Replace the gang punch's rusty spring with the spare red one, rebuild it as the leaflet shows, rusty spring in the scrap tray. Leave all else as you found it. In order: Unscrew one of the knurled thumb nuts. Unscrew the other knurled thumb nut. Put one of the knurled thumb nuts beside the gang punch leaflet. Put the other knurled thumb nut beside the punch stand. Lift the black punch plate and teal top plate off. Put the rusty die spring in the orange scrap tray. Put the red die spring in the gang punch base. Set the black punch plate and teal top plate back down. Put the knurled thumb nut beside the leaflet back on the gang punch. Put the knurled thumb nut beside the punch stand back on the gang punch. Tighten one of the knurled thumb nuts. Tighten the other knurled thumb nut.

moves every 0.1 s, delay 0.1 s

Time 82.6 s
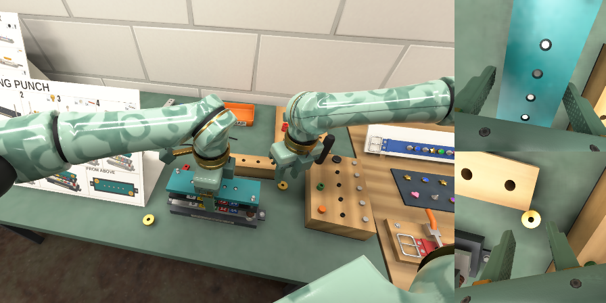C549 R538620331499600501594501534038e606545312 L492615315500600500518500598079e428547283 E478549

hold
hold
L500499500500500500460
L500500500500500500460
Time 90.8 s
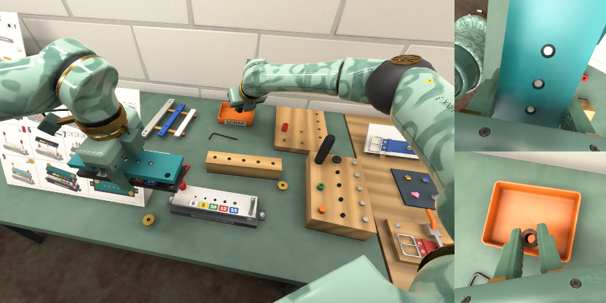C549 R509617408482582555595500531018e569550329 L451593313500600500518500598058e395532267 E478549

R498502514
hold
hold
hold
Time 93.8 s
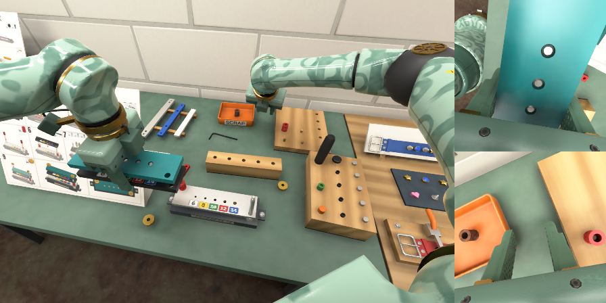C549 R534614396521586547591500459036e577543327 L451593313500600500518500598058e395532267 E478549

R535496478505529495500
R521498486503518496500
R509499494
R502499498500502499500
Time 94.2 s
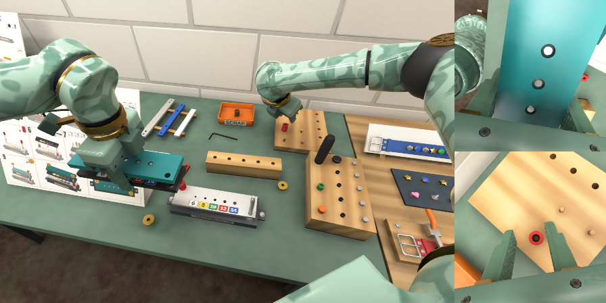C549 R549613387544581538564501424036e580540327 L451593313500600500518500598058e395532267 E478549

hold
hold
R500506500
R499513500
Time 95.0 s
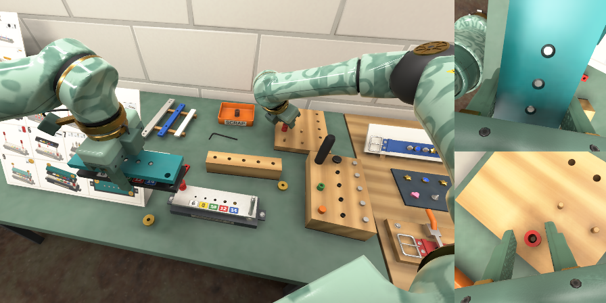C549 R549620387545581537564500423036e578544327 L451593313500600500518500598058e395532267 E478549

R500507499
hold
hold
R500498499500500500465
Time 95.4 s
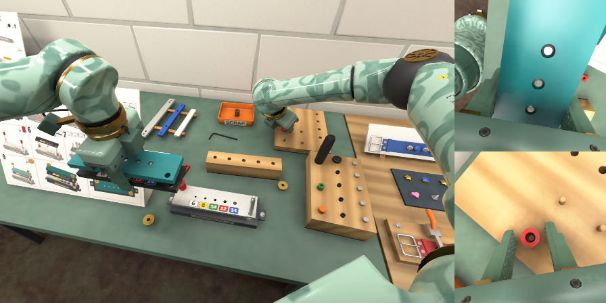C549 R549623387545581538564500423036e577546327 L451593313500600500518500598058e395532267 E478549

hold
R500499499
hold
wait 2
R501488499
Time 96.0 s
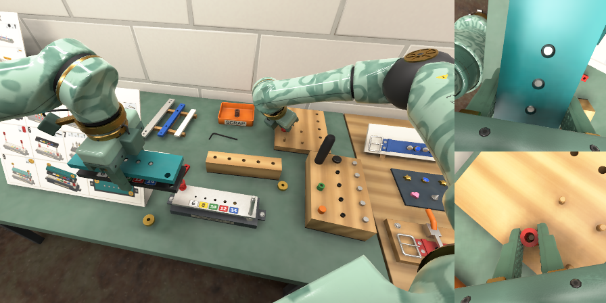C549 R549623387545581537564500423019e577546327 L451593313500600500518500598058e395532267 E478549

R500476498
R497466493500499500500
R494463485500498500500
R487470471499497500500e509479497
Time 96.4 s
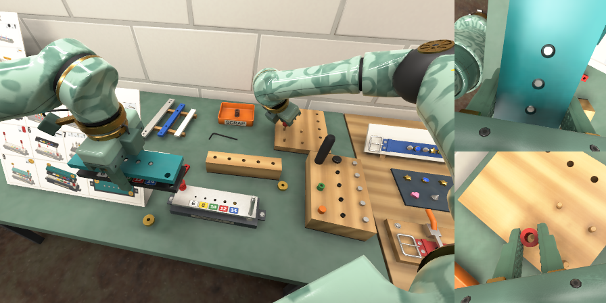C549 R548615386545581538565500424019e579542327 L451593313500600500518500598058e395532267 E478549

R481481457499496500500e507482497
R477488447499494500500e503485498
R476490442499493499500
R475491441499493499500
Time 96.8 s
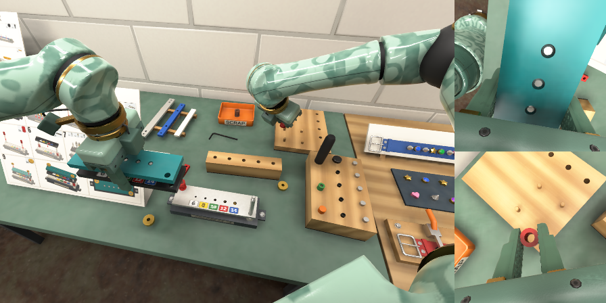C549 R541605369541581541570501429019e583534325 L451593313500600500518500598058e395532267 E478549

R474492441499493500500
R474492442499494500500
R474492441499494499500
R475492440499493499500
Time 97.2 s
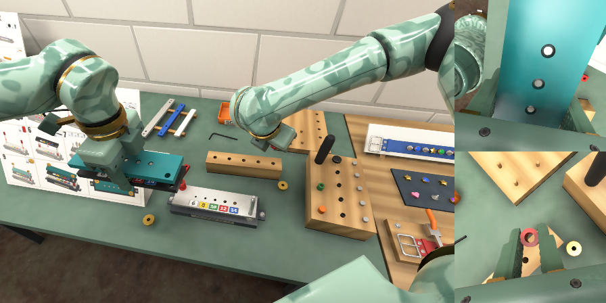C549 R528601342536581546578501438019e572526328 L451593313500600500518500598058e395532267 E478549

R475491441500493499500
R475491444500493499500
R478493449499494499500
R484495460499496500500
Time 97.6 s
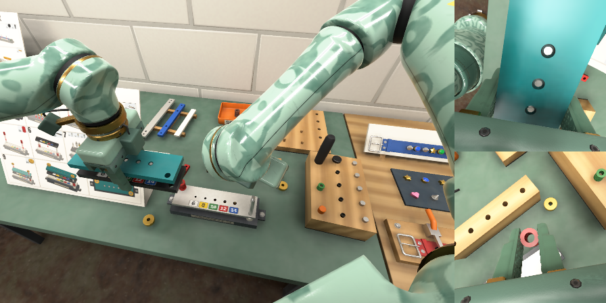C549 R518598320532581550584501446019e554518328 L451593313500600500518500598058e395532268 E478549

R490496472500497500500
R495498486
hold
R500500499
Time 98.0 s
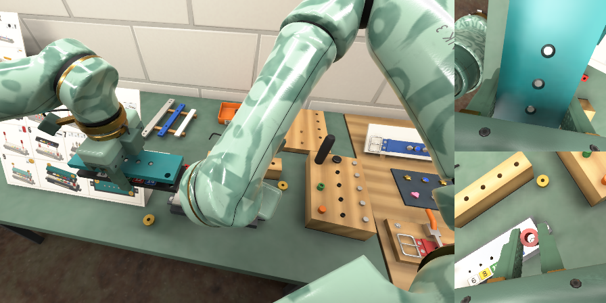C549 R513597308530581551586500450019e540514325 L451593314500600500518500598058e395532268 E478549

hold
hold
R501502499
R501504499e502507504
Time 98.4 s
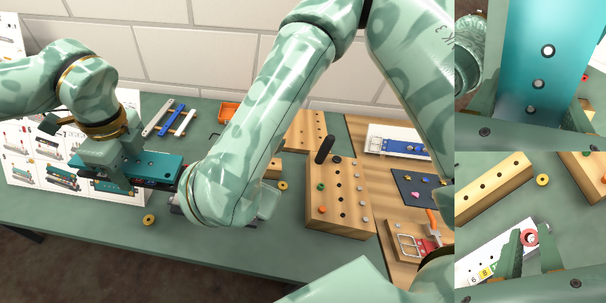C549 R513597308530581551586500450019e540514325 L451593313500600500518500598058e395532268 E478549

R501505500
R501505499
R500505499
R500505499
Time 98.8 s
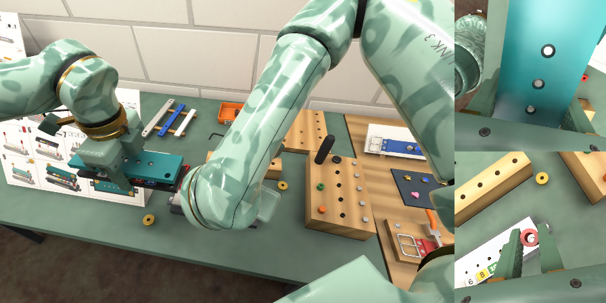C549 R514599308530581551586500450019e540517326 L451593313500600500518500598058e395532267 E478549

R501505499
R501505499
R501505499
R500505499
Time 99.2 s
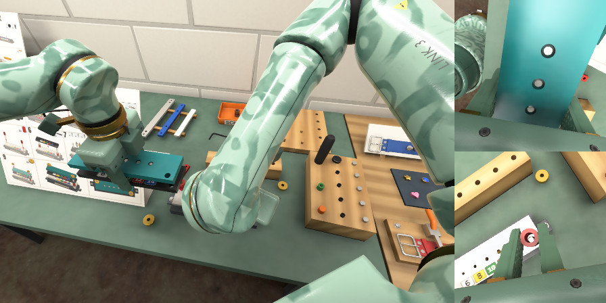C549 R514602309530580551586500450019e538519326 L451593314500600500518500598058e395532268 E478549

R500506499
R500499499
hold
R501500500
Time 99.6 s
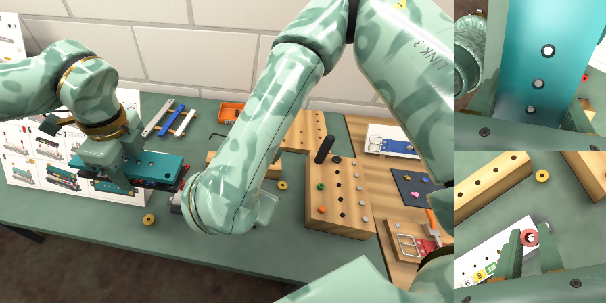C549 R513601308530581551586500450019e538519326 L451593313500600500518500598058e395532267 E478549

hold
hold
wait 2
R500500499
hold
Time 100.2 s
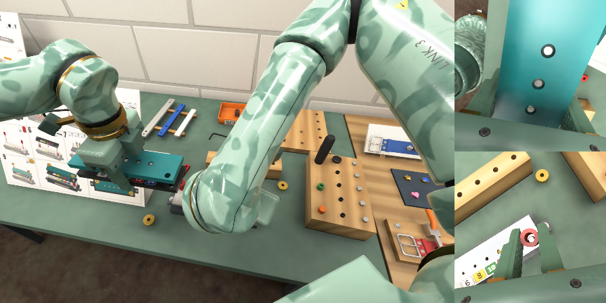C549 R514602308530581551586500450019e539519326 L451593314500600500518500598058e395532268 E478549

R500501499
hold
R501501500
R501501500
R501501500
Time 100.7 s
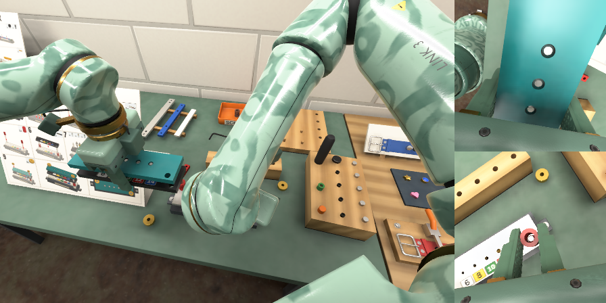C549 R513602308530581551586500450019e538519326 L451593314500600500518500598058e395532268 E478549

R501501500
R501501500
R501501500
R501501500
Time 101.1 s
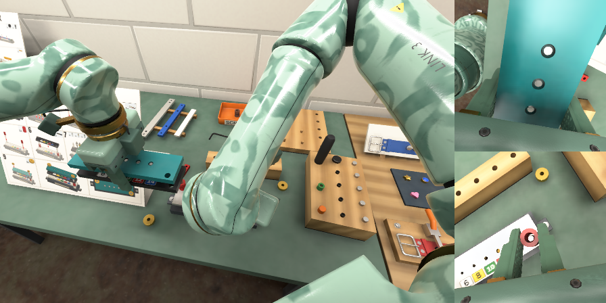C549 R513603308530581551586500450019e538520326 L451593314500600500518500598058e395532268 E478549

R501501500
R501502500
hold
R501501500
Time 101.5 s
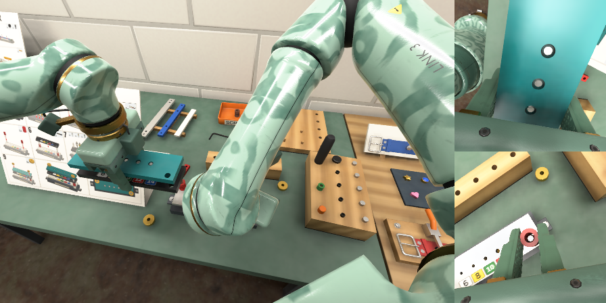C549 R513603308530581551586500450019e538520326 L451593314500600500518500598058e395532268 E478549

R501502500
hold
R501501500
R501501500
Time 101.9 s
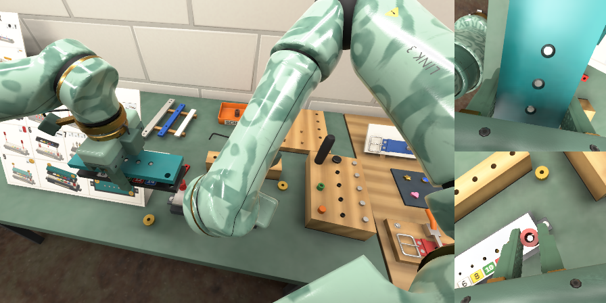C549 R513604308530581551586500450019e538521326 L451593314500600500518500598058e395532268 E478549

R501502500
R501502500
hold
R501501500
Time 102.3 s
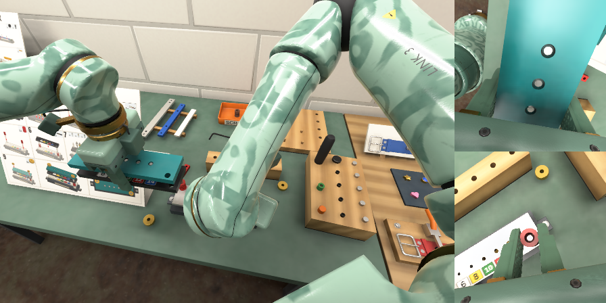C549 R513605308529581551586500450019e538522327 L451593314500600500518500598058e395532268 E478549

R501502500
R501502500
R501501500
R501501500
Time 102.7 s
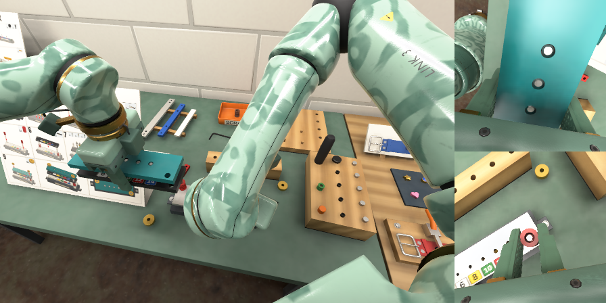C549 R513606308529581551586500450019e537522327 L451593314500600500518500598058e395532268 E478549

R501502500
hold
R501501500
R501501500
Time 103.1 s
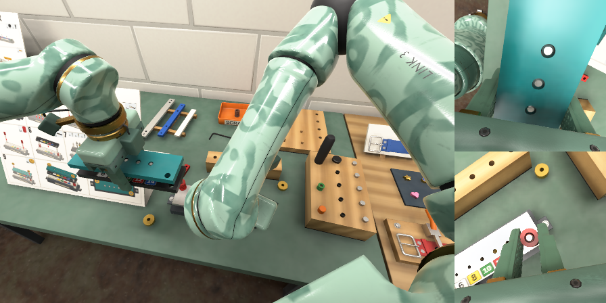C549 R513606308530581551586500450019e537523327 L451593314500600500518500598058e395532268 E478549

R501502500
R501502500
R501502500
hold
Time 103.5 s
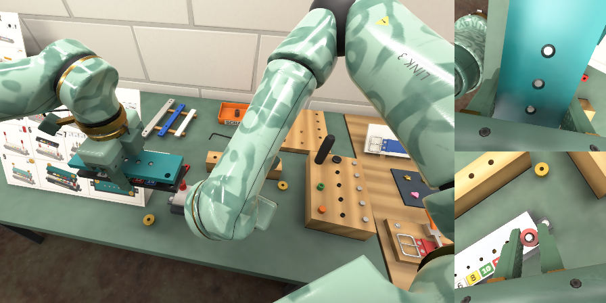C549 R513607308529581551586500450019e537523327 L451593314500600500518500598058e395532268 E478549

R501501500
R501501500
R501502500
hold
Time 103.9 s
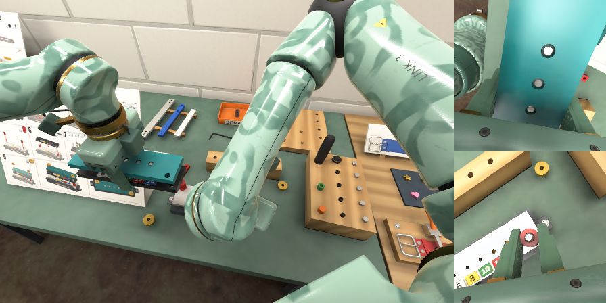C549 R513608308529581551586500450019e537524327 L451593314500600500518500598058e395532268 E478549

R501501500
R501501500
R501502500
hold
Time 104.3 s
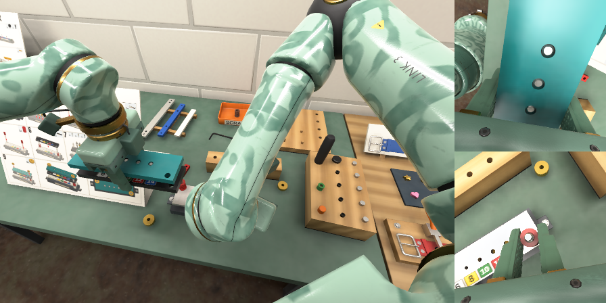C549 R513608308530581551586500450019e537525327 L451593314500600500518500598058e395532268 E478549

R501501500
R501502500
hold
R501501500
